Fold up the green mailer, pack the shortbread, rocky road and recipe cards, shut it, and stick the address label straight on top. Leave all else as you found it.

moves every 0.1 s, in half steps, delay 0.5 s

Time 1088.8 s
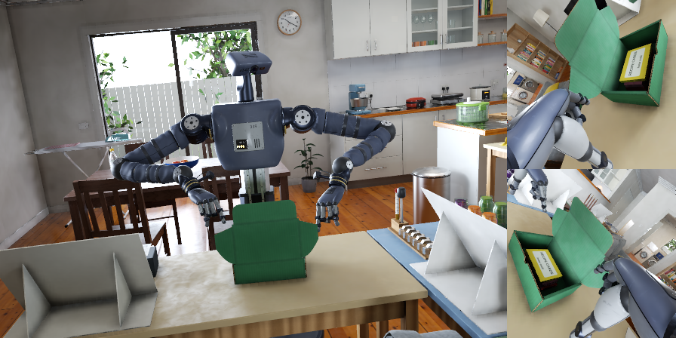C512 R453617596519595476559469426072t515488623i516606623m506544574r490541566l479539560e358575664 L550627590501598480568514572072t515512623i516395624m506456580r490460566l479461560e623563669

R504488483497498497500t500511501i500483501 L477508510501524508500t500485501i500512501
R505486478495496496500t500513500i500488500 L472508506500530510500t500489500i500511500
R505486478494496495500t500511500i500488500 L470510502501532511500t500489500i500511500
R505486478495496493500t500513500i500494500 L470510499501532511500t500487500i500511500
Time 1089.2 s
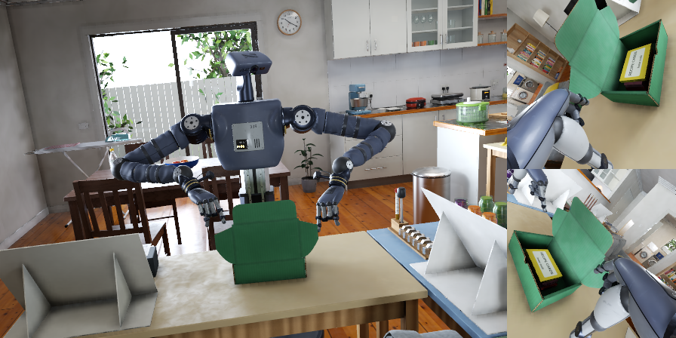C512 R453617596519595476559469426072t515488623i516606623m506544574r490541566l479539560e358575664 L550627590501598480568514572071t515512623i515396624m506457574r490460566l479461560e623563669

R505484478497496495500t500513500i500495500 L470510499502532510500t500488500i500511500
R506484479495496496500t500503500i500497500 L468510498502532510500t500501500
R506486479495496496500t501509499i501486498m500500498r500500498l500500498 L468508498501534511500t500495499i500507499m500500499r500500499l500500499
R505486478495498496500t500503500i500498500m500500499r500499500l500499500 L470508499501534511500t500501500i500502500m500499500r499500500
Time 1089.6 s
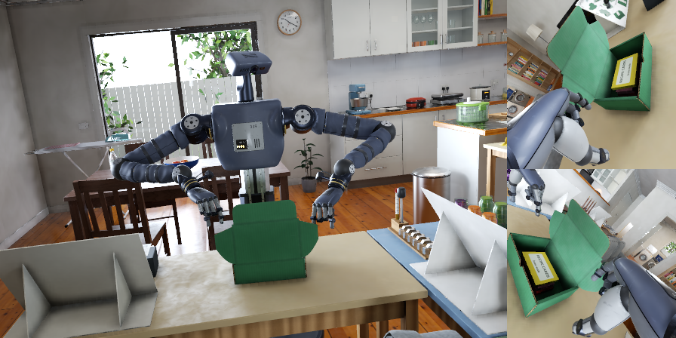C512 R453614592522594474560466428048t515502624i515586625m506544574r490541566l479539560e358575662 L544629592492598482579517559047t515495625i515410626m506457574r490460566l479461560e622564667

R505484478494498495500t501510499i501491499m500500499r500500499l500500499 L470510499501532511500t500497500i500503500
R503486480494496495500t500499500i500506501m500500501r500500501l500500501 L468512498501532511500t500495500i500506500
R503486480495496496500 L468516498501532511500t501483497i501517497m500500497r500499498l501500498
R505486478497496495500 L473532499501524508500t500498500i500502500m500501500r501500500l501500500
